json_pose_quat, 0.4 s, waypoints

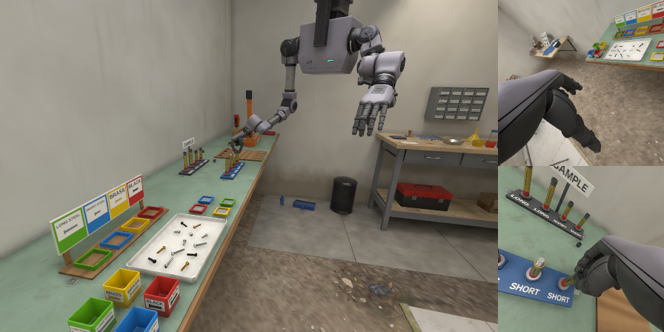R 331 -383 85, 0 0 -100, 31 -95 0, 10, tips 13 34 124, 22 59 126, 5 59 124, -11 41 59, -27 38 54. L 592 425 353, 0 0 -100, -100 0 0, 96, tips 15 12 123, 26 -105 124, 5 -106 125, -16 -106 122, -40 -102 103. Base. Camera 1387 642 464, -72 -63 -31, -66 75 2
{"right": {"position": [0.331, -0.383, 0.085], "rotation": [0.002, 0.988, 0.156, -0.002], "gripper": 0.010, "thumb": [0.013, 0.034, 0.124], "index": [0.022, 0.059, 0.126], "middle": [0.005, 0.059, 0.124], "ring": [-0.011, 0.041, 0.059], "little": [-0.027, 0.038, 0.054]}, "left": {"position": [0.592, 0.425, 0.353], "rotation": [0.000, -0.707, 0.707, 0.000], "gripper": 0.096, "thumb": [0.015, 0.012, 0.123], "index": [0.026, -0.105, 0.124], "middle": [0.005, -0.106, 0.125], "ring": [-0.016, -0.106, 0.122], "little": [-0.040, -0.102, 0.103]}, "base": [0.000, 0.000, 0.000]}

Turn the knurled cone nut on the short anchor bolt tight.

{"right": {"position": [0.331, -0.383, 0.086], "rotation": [-0.002, 0.997, 0.078, 0.001], "gripper": 0.000, "thumb": [0.020, 0.059, 0.114], "index": [0.021, 0.045, 0.120], "middle": [0.005, 0.047, 0.119], "ring": [-0.011, 0.042, 0.056], "little": [-0.027, 0.039, 0.052]}}
